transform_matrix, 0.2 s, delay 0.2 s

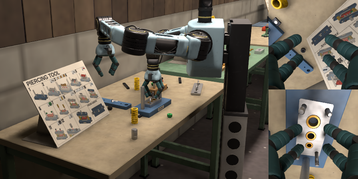R 302 -60 78, 0 0 -100, -99 17 0, 31, tips 19 -24 131, 19 23 131, -19 24 131, -19 -24 131. L 483 158 245, -1 0 -100, 86 51 0, 34, tips 19 25 131, 19 -25 131, -19 -25 131, -19 25 131. Base. Camera 12 1694 665, 21 -93 -30, -98 -21 -1
right matrix: -0.171 -0.985 0.002 0.302 -0.985 0.171 0.005 -0.060 -0.005 -0.002 -1.000 0.078; gripper: 0.031; thumb: 0.019 -0.024 0.131; index: 0.019 0.023 0.131; middle: -0.019 0.024 0.131; ring: -0.019 -0.024 0.131
left matrix: -0.510 0.860 -0.006 0.483 0.860 0.510 0.001 0.158 0.004 -0.005 -1.000 0.245; gripper: 0.034; thumb: 0.019 0.025 0.131; index: 0.019 -0.025 0.131; middle: -0.019 -0.025 0.131; ring: -0.019 0.025 0.131
base: 0.000 0.000 0.000

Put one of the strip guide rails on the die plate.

right matrix: -0.171 -0.985 0.003 0.302 -0.985 0.171 0.005 -0.060 -0.005 -0.002 -1.000 0.104; index: 0.019 0.023 0.130
left matrix: -0.510 0.860 -0.005 0.483 0.860 0.510 0.002 0.158 0.004 -0.004 -1.000 0.245; thumb: 0.019 0.025 0.132
